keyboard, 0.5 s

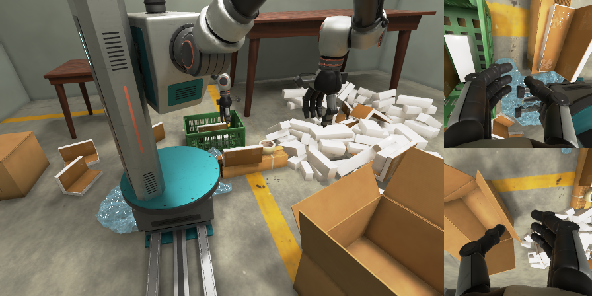R 291 315 651, 0 100 0, -17 0 98, 46, tips 0 -33 145, 23 31 147, 0 31 147, -23 31 147. L 8 619 1269, 4 98 -21, 18 -21 -96, 20, tips 0 20 145, 23 -18 146, 0 -18 147, -23 -18 147. Base. Camera 888, -2 54 84, 100 3 0

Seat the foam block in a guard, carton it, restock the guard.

R> x1 L> a40 f27 w86 i18 j4 z60 thumb 0 22 0 index 0 -22 0 middle 0 -22 0 ring 0 -21 0
